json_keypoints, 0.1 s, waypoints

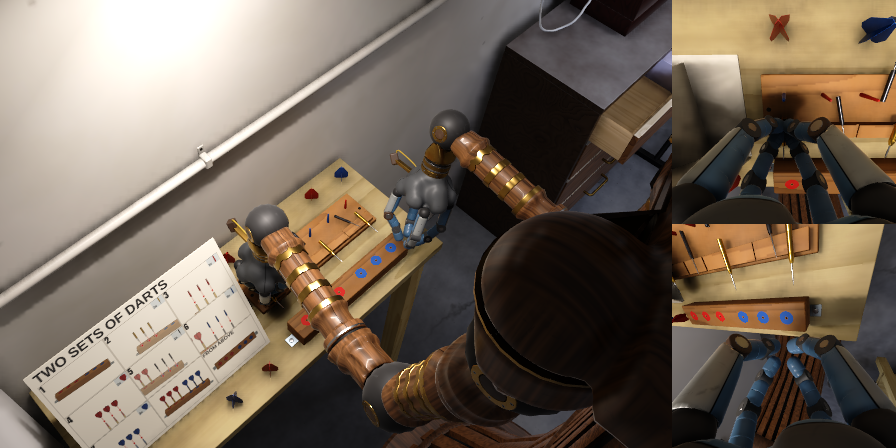R 488 -151 109, -10 38 -92, -79 -59 -15, 22, tips 0 -21 179, 20 0 179, 0 20 179, -20 0 179. L 635 151 49, 7 1 -100, 70 -71 5, 1, tips 0 11 179, 11 0 179, 1 -10 179, -11 0 179. Base. Camera 46 576 1431, 37 -40 -84, -70 -71 3
{"right": {"points": [499.9, -196.0, 219.1, 504.5, -138.8, 111.7, 471.5, -163.2, 105.3], "thumb": [0.0, -20.7, 178.9], "index": [20.0, -0.5, 178.7], "middle": [0.0, 20.5, 179.0], "ring": [-20.0, -0.4, 178.7]}, "left": {"points": [626.7, 150.3, 168.5, 642.9, 143.6, 49.3, 627.9, 158.7, 48.3], "thumb": [0.0, 10.5, 178.7], "index": [11.2, -0.2, 179.4], "middle": [0.5, -10.4, 179.1], "ring": [-11.0, 0.5, 178.9]}, "base": [0.0, 0.0, 0.000]}

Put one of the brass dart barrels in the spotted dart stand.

{"right": {"points": [499.1, -196.0, 218.6, 503.7, -137.9, 111.7, 471.1, -162.3, 104.9], "thumb": [0.0, -20.4, 178.9], "index": [20.3, -0.5, 178.9], "middle": [0.0, 20.8, 179.1], "ring": [-20.3, -0.5, 178.9]}, "left": {"points": [625.8, 150.5, 177.7, 641.5, 144.2, 58.4, 627.4, 158.4, 57.5], "thumb": [0.0, 2.5, 173.7], "index": [-2.8, -0.2, 171.4], "middle": [-0.5, 2.6, 171.1], "ring": [2.0, 0.5, 170.9]}, "base": [0.2, -0.2, 0.000]}
